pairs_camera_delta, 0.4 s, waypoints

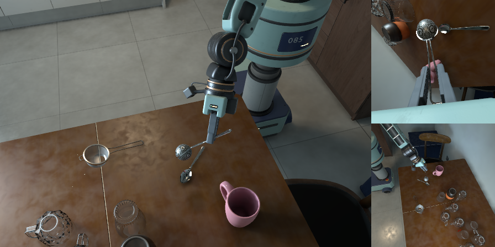R 61 52 750, -14 95 28, 29 -24 93, 16. Camera 772, 0 -60 -80

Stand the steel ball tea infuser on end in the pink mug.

position x=+50 y=+40 z=-99 rotation rx=-2.9 ry=+33.2 rz=-4.5 grip=-16
